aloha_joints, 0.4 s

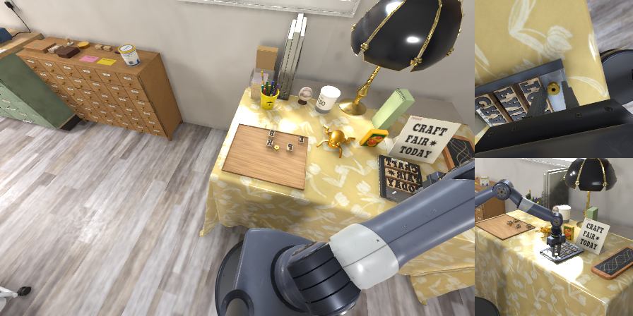R joints 49 71 43 0 65 49, 473 -477 47, 0 0 -100, -99 14 0, 32. Torso joints 498. Base. Camera 10 170 751, 54 15 -83, 26 -96 0
[0.858, 1.246, 0.749, 0.001, 1.143, 0.855, 0.29, 0.498, 0.000, 0.000, 0.000]

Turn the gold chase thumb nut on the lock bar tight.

[0.859, 1.246, 0.751, 0.003, 1.139, 0.013, 0.29, 0.498, 0.000, 0.000, 0.000]
